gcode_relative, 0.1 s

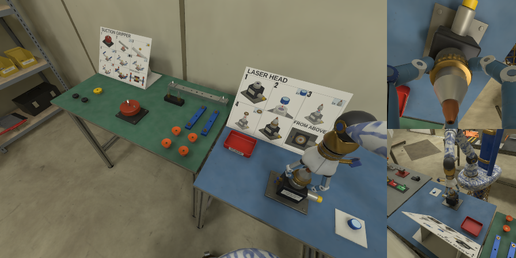R 440 163 127, 0 0 -100, -98 -18 0, 51, tips 0 -34 146, 28 17 145, -30 17 146. Base. Camera -8 210 668, 44 50 -75, 75 -66 0

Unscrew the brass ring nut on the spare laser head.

G91 G1 X0.3 Y-0.2 Z0.1 A-0.2 B0.1 C8.2 S36.8
